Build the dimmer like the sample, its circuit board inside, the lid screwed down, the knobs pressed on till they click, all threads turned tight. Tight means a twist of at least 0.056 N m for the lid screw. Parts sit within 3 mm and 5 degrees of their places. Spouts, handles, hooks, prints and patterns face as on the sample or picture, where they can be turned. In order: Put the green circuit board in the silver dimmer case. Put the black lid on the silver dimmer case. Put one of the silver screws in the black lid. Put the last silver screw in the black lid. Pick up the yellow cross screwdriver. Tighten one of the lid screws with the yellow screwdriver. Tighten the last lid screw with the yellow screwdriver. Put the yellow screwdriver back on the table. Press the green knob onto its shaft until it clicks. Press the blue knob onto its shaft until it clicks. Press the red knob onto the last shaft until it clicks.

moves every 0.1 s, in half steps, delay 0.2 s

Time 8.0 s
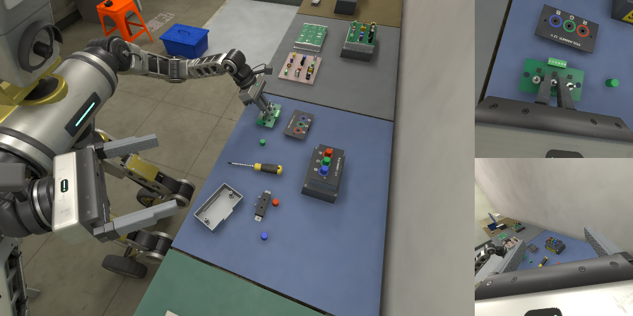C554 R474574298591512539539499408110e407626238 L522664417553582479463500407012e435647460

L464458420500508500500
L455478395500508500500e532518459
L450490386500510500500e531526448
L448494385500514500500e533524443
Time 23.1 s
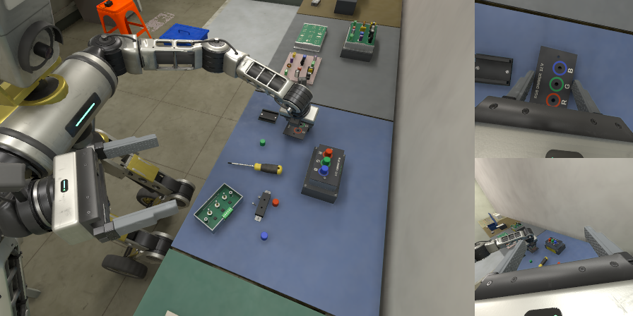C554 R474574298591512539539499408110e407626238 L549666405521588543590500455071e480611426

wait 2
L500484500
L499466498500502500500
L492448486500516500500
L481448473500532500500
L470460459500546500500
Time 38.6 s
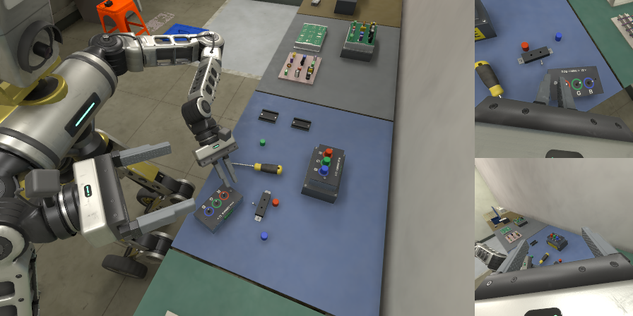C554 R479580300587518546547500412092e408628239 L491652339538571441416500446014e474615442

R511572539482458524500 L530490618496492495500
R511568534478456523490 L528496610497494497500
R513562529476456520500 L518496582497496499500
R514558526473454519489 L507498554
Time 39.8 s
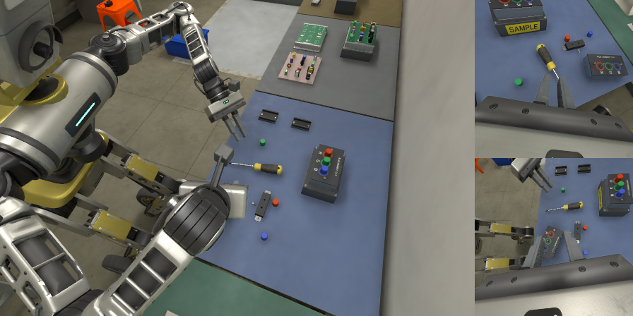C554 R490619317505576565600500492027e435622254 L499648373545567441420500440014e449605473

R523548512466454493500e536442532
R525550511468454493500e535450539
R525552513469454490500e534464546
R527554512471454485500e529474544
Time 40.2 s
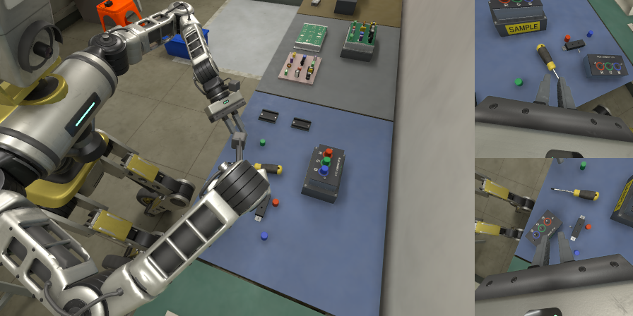C554 R495629320488589543596500527017e444609260 L499648373545567441420500440014e449605473

R529556515472454482500e524484544
R529558515474454481500e522492543
R530564517476456482500
R529570520480460480500
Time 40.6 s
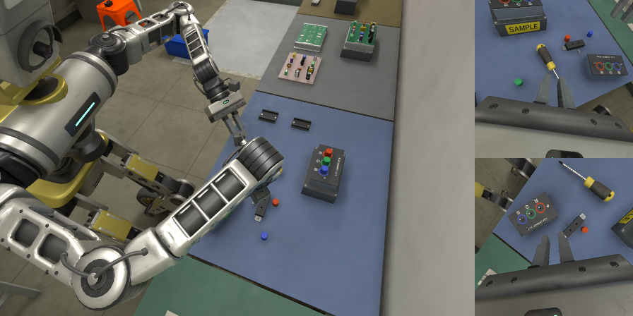C554 R501641322487597519582500558017e450603270 L499648373545567441420500440014e449605473

R523578522483464481500
R517580523486470484500
R507566516493484490500
R500548511
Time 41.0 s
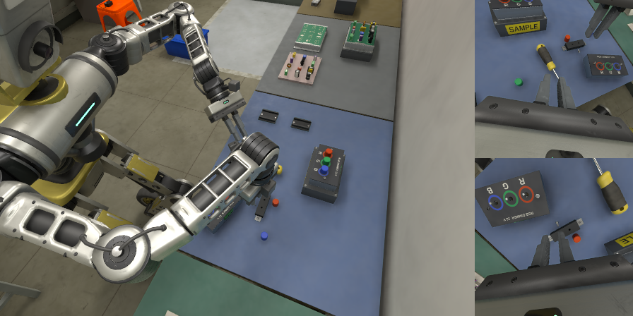C554 R506656327497600502562500579017e453606278 L499648373545567441420500440014e449605473

R498524505
R499508503500500500500
hold
hold
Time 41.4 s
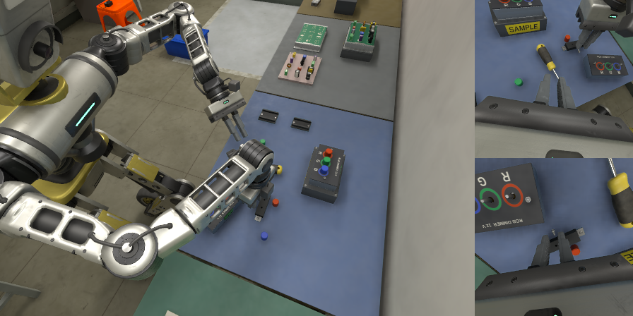C554 R507665329500600500558500581017e453610280 L499648373545567441420500440014e449605473

hold
R492502506
R483508512500502500500
R483518512500504500500
R490524507500506500500
R495524502
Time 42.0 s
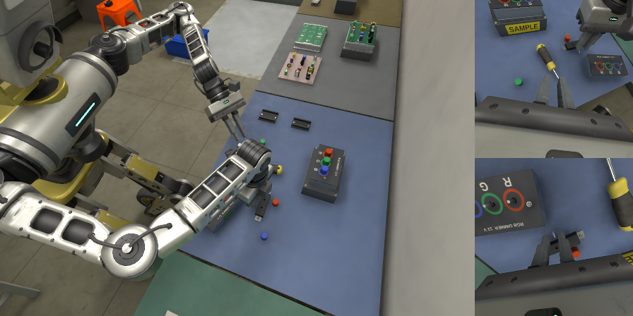C554 R506665329500600500558500581017e453611280 L499648373545567441420500440014e449605473

R498516501
R500508500
hold
hold
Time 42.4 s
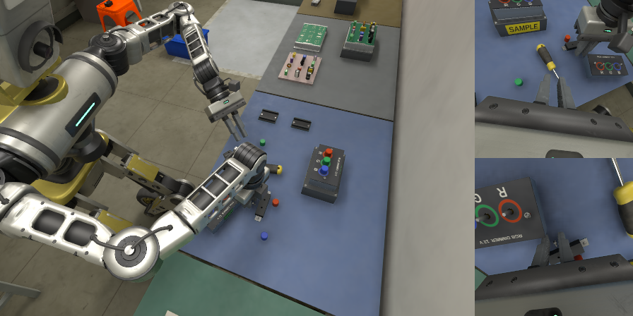C554 R504670331500600500561500579017e453613280 L499648373545567441420500440014e449605473

R500502500500500500483
hold
hold
hold
hold
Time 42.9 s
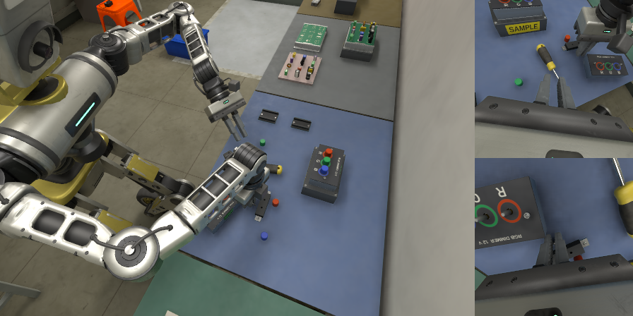C554 R504670331500600500561500579007e453613280 L499648373545567441420500440014e449605473

hold
R500488500
R500472500
R500456500503504503500
R496452502506510508500
R484450499516528517500
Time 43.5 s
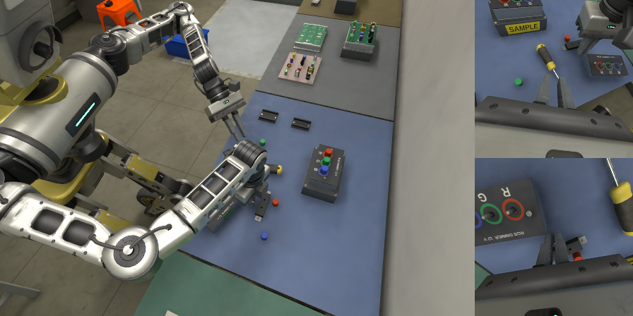C554 R504666331500600500561500579006e453612280 L499648373545567441420500440014e449605473

R471452494528544527500
R459464488536554532500
R453478488543558531500
R453486488547562527500
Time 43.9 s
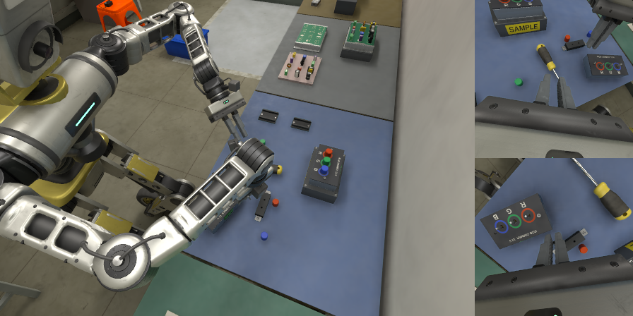C554 R499656330488598517578499563006e452610276 L499648373545567441420500440014e449605473

R459488488551562521500
R465490490552562514500
R466490489554562508500
R469490485556562503500
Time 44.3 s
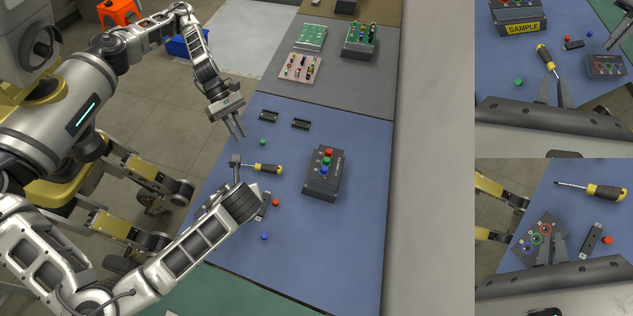C554 R490653328488583555598499522006e440619259 L499648373544567441420500440014e449605473

R470490483556562497500
R469492479552562489500
R466494474550560484500
R460502470546554479500
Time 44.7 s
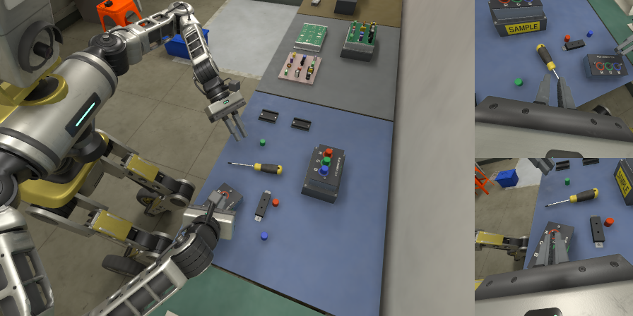C554 R483651324520554581597500476006e415630243 L499648373544567441420500440014e449605473

R459512468537546479500e377496481
R469524475520528486500e419500495
R482532484508512494500e458510504
R492524493e483512506
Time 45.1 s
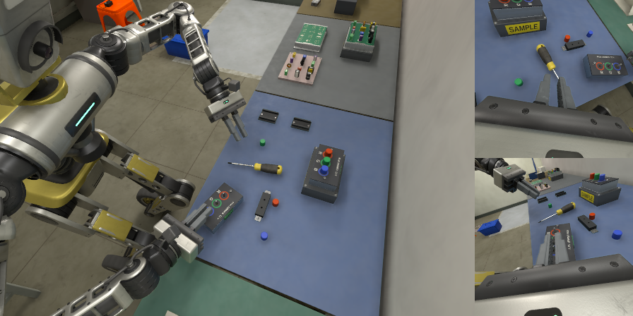C554 R475652318556525579582500442006e386631236 L499648373545567441420500440014e449605473

Re495504502
hold
hold
R501504502498500501500
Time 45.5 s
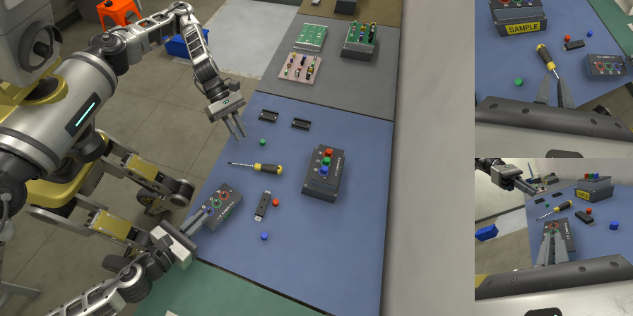C554 R473656317558522578580500440006e380633236 L499648373545567441420500440014e449605473

R502506504
R501506502
R501506502
R500508500
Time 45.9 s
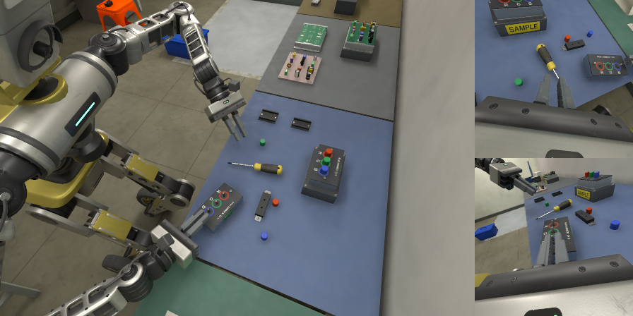C554 R474657317558523578580500440006e381632236 L499648373545567441420500440014e449605473

R500510500
R500510500
R500508500
R500506500
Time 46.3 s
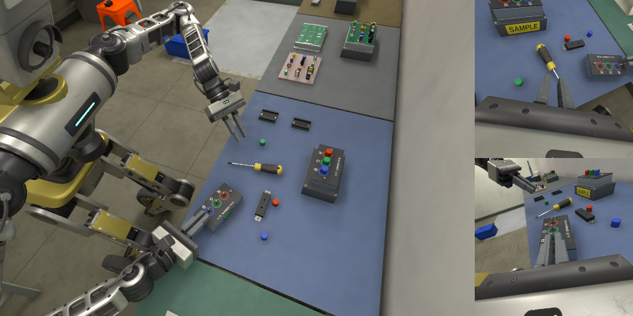C554 R474658317558523578580500440006e381634237 L499648373545567441420500440014e449605473

hold
hold
R500500500500500500510
R500500500500500500508
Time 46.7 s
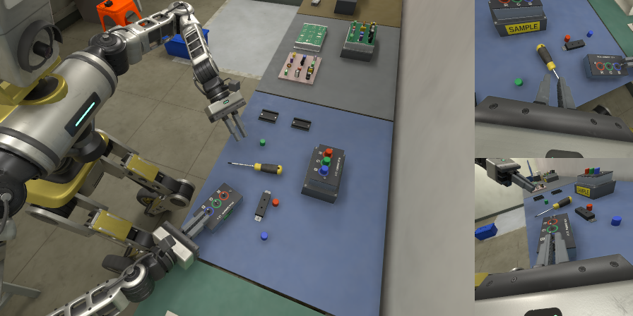C554 R474659317558523578580500440007e381634238 L499648373545567441420500440014e449605473

hold
hold
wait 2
R500482500 L506502493503496501500
R501466497498502501500 L510504484503490503509
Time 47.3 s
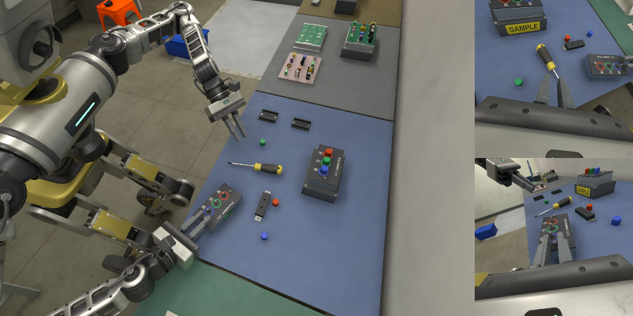C554 R474659317558523578580500440015e381634238 L499648373545567441420500440014e449605473

R503460479492508506500 L513504476508480507500
R505462458486516513500 L513506476511470510508
R507470448483522516500 L513502476511466510500
R507482448483522516500 L511502480509468511500
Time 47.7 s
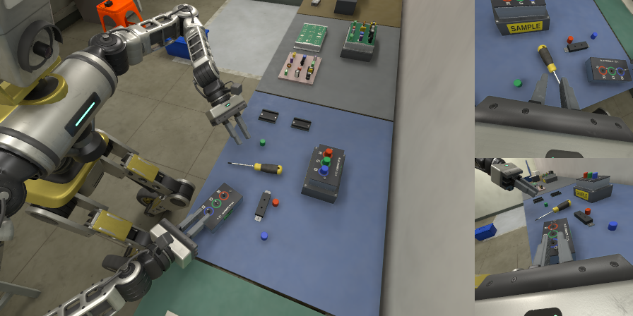C554 R474654316559526576579500438015e382628234 L500649370547570446425500434023e454606469

R507490448484522518500e486468493 L510502482510470513500e549498445
R510496440481526522500 L511506482511464515506e551494439
R515498427478532525500 L514510478511458519500
R514494415479534527500 L516520477510456522500
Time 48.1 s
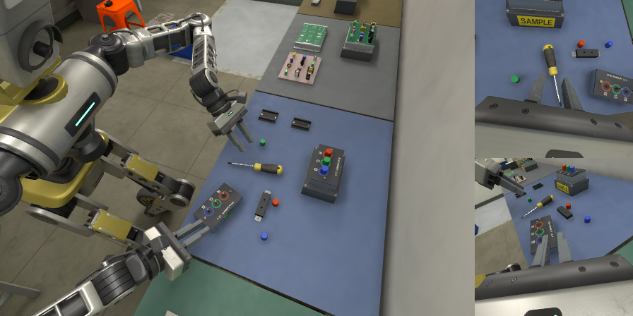C554 R475649305566543562568500427015e381613230 L503649366551578464442500418031e466608458

R503494411484532527500 L520530480509460520500
R498494422489522520500 L518536485506470513500
R499496441494510511500 L516536491
R503498463 L512526497
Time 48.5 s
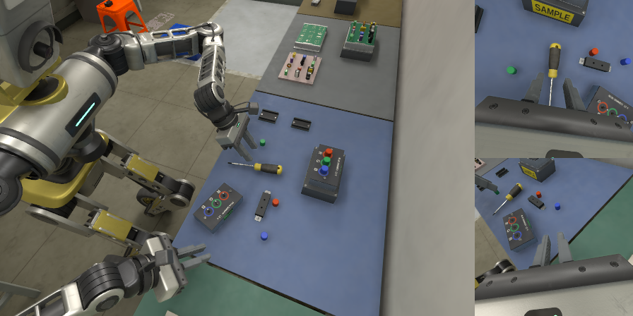C554 R477648288568563539550500413015e379608229 L506653361547587485470500405037e475609442

L506512499500500500500
hold
R500500500
hold
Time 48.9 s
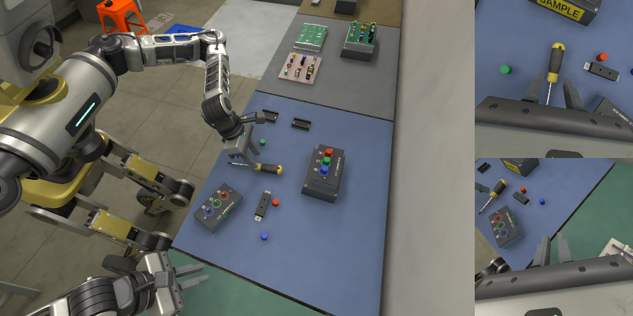C554 R477648279566567534546500411015e376605229 L509659360546588489476500403037e476611438

hold
L512510497
L522520495500498500500
L518534496
L509542500500498500500
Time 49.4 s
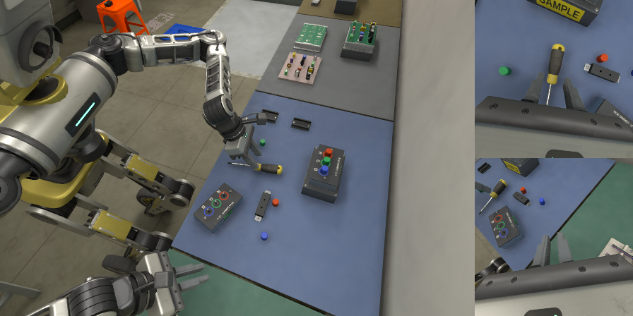C554 R477648279566567534546500411015e376605229 L510660360546588489476500403037e476611438

L503538501
L500526500
L499512498
hold
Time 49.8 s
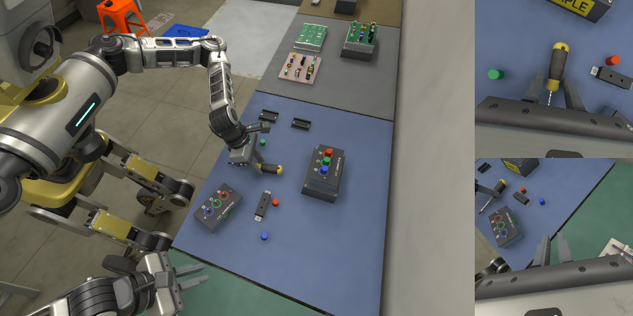C554 R477648279566567534546500411015e376605229 L512668360546588490477500403037e476615437

L500500500
L500500500500500500476
hold
hold
hold
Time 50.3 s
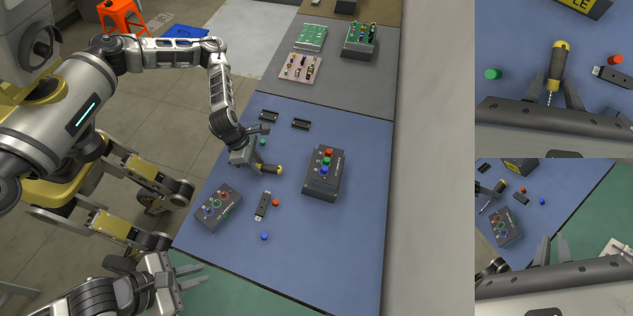C554 R477648279566567534546500411015e376605229 L512669359546588490477500403037e476616436

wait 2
R506490508505502502503 L500482500
R514476520511504506513 L499460498500504500500
R521458532525504513500 L495440485498524496500
R525446539539502522513 L489430470498544495500
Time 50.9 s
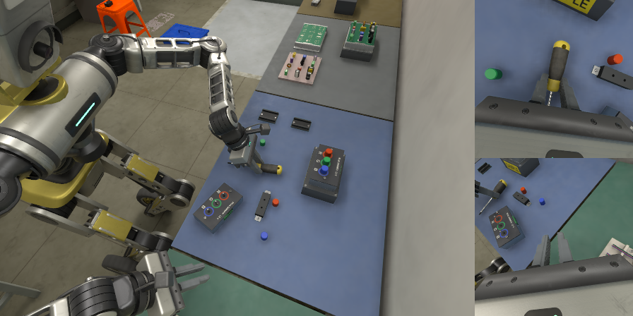C554 R478647280566567535545502411018e377605229 L512668359546588490477500403023e476615436

R524440542551498530500 L484428459498560490500e499464518
R520438544557490533509 L482436455495570485500e496468520
R517436543557482533500 L483442453495574478500e493478523
R516434545555474534500 L484446455495574474500e492484521
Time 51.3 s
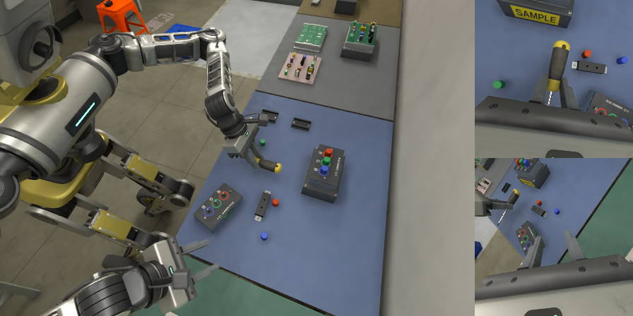C554 R482637287556565551542531415041e386611229 L510654354544586476451501413023e476609439

R522434549551470530500 L481448454494572468500e492486521
R529440555541472523500 L481448454492570464500
R529460550524482513500 L478448451491566460500
R526482539510492507500 L475446445491562456500
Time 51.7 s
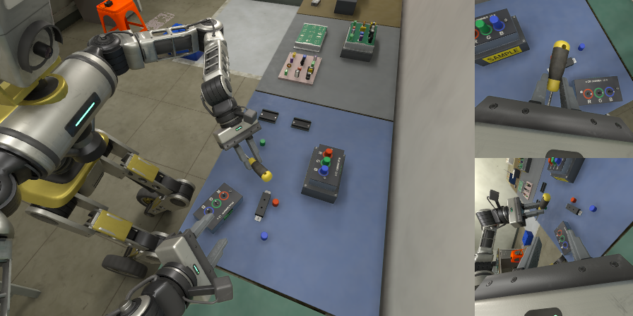C554 R486623297530549582541571443050e403618234 L506642344540577450414511450023e475605443

R515494519 L471450436492554458500
L469456431492544464500
L473470440495528478500
L480486456498512490500
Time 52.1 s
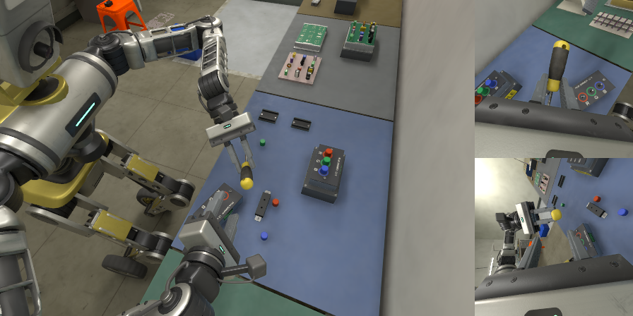C554 R492617305520541589541579455050e415620239 L501631332533562429408537489023e475604443

L490496478
L497498493
L500500500e500494500
Le500494500
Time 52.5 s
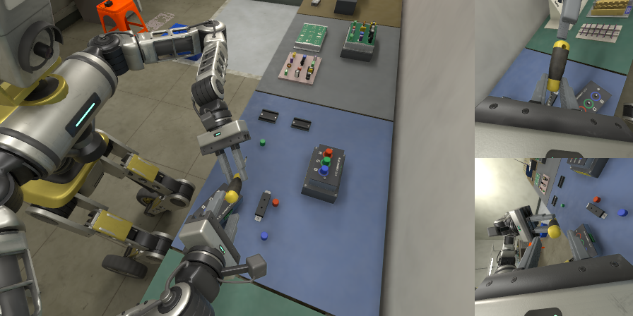C554 R492617305520541589541579455050e415620239 L496627323530557423411547500023e478604437

hold
R501502502
R502506510
R504512523502500499500
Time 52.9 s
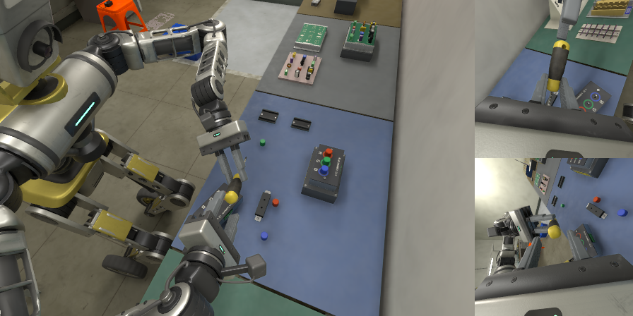C554 R492618305520541589541579455050e415620239 L496627323530557423411546500023e478603437

R508518536504500498500
R509520544
R510520546502500499500
R510516542
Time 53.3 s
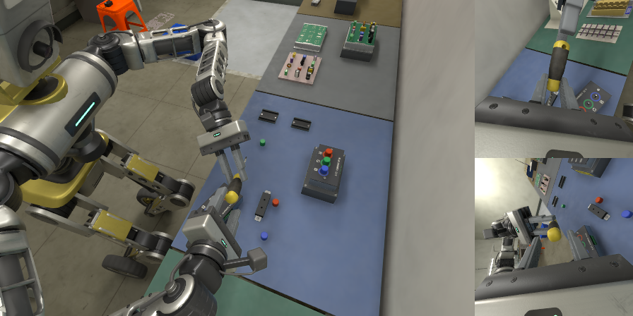C554 R493620309520540590541580456050e416622240 L496627323530557423411546500023e478603437

R508512532
R503508521
R502504510
hold
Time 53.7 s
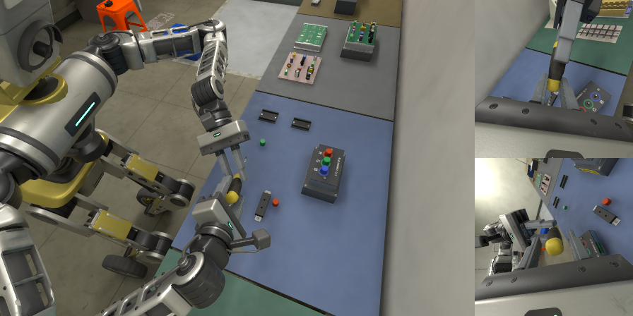C554 R494623318520539590541580456050e419624243 L496627323530557423411546500023e478603437

hold
R499500498500500500460
R500500500500500500460
R500500500500500500468
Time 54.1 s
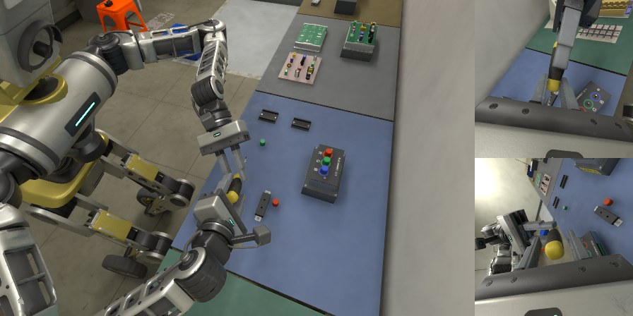C554 R495624319521539590541580456050e420624243 L496627323530557423411546500023e478603437

hold
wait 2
L500500500500500500514
hold
hold
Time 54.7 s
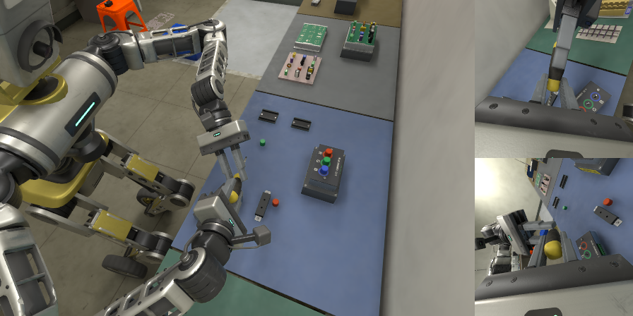C554 R495624319521539590541580456024e420624243 L496627323530557423411546500023e478603437

hold
L499498503
L496492511
R496498500498498501500 L491482524
R487498501493492499500 L485474535
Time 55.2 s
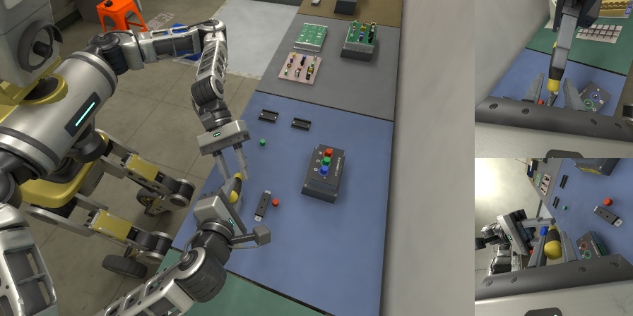C554 R495624319521539590541580456024e420624243 L496627323530557423411546500037e478603437

R477496502482482495500 L486472537
R467496504467470491500 L488480527
R463498501453462488500 L489494514499500503500
R465500496444458488500 L488510503497500503500
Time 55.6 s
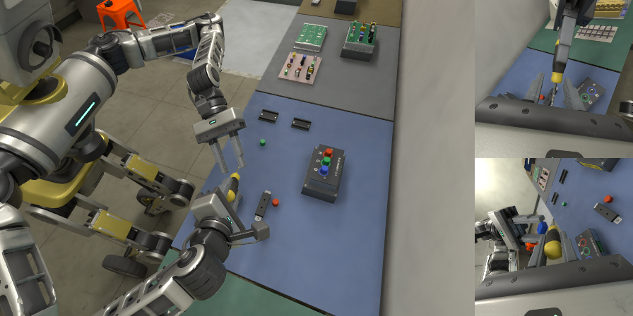C554 R492623319515544588545576454024e421623243 L494622329530556423411546500037e475600443

R467502495440460488500 L479532497493502510490
R470502492435462488500 L465552492486504517500
R471500489432468485500 L455562488477502528486
R473498488430472486500 L451566485472502535500e481560517
